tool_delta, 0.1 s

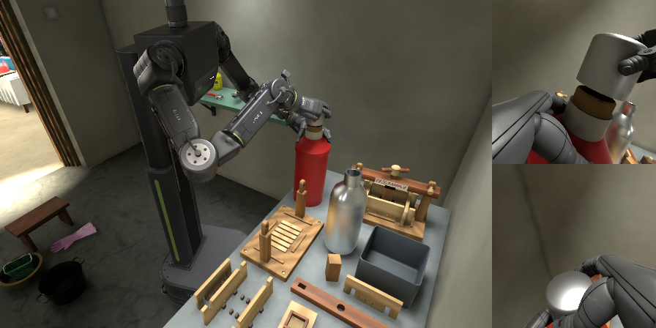R 210 401 883, 30 67 68, 92 -1 -40, 56, tips 12 6 105, 20 74 105, 4 75 105, -8 34 48, -18 35 43. L 212 505 885, -6 41 -91, -98 15 13, 81, tips 16 14 102, 18 -89 104, 3 -90 105, -10 -93 101, -29 -90 84. Base. Camera 769, -3 56 83, 100 5 0

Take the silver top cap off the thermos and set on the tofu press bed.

R508501492500500500485t505549483i498471495m500472493r500500500l500500500 L492503505499500498495t482486501i500500500m500502501r494515504l500509505 B500500500
